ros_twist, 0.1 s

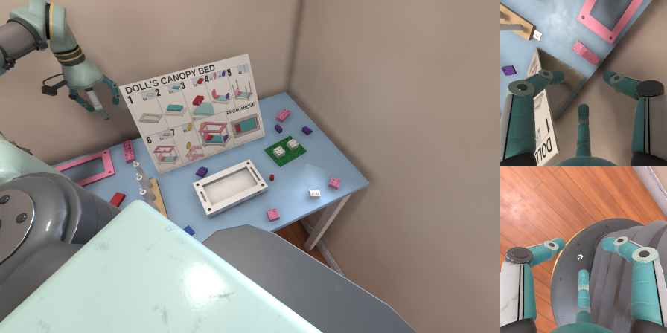R -93 -237 426, -54 12 -84, 23 97 -1, 60, tips 0 -38 147, 33 19 147, -33 19 147. L 297 719 995, -1 -1 -100, -56 83 -1, 63, tips 0 39 146, 34 -19 147, -34 -20 147. Base. Head 34 54. Camera 83 44 1459, 49 33 -81, 56 -83 0

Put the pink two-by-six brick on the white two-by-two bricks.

right_twist: {linear: {x: 0.000, y: 0.000, z: 0.000}, angular: {x: 0.00, y: 0.00, z: 0.00}}
right_gripper: {position: 0.060}
right_thumb: {thumb_x: 0.000, thumb_y: 0.000, thumb_z: 0.000}
right_index: {index_x: 0.000, index_y: 0.000, index_z: 0.000}
right_middle: {middle_x: 0.000, middle_y: 0.000, middle_z: 0.000}
left_twist: {linear: {x: 0.001, y: 0.000, z: -0.244}, angular: {x: 0.01, y: 0.01, z: 0.66}}
left_gripper: {position: 0.063}
left_thumb: {thumb_x: 0.000, thumb_y: 0.000, thumb_z: 0.000}
left_index: {index_x: 0.000, index_y: 0.000, index_z: 0.000}
left_middle: {middle_x: 0.000, middle_y: 0.000, middle_z: 0.000}
cmd_vel: {linear: {x: 0.000, y: 0.000}, angular: {z: 0.00}}
head: {pan: 0.00, tilt: 0.00}
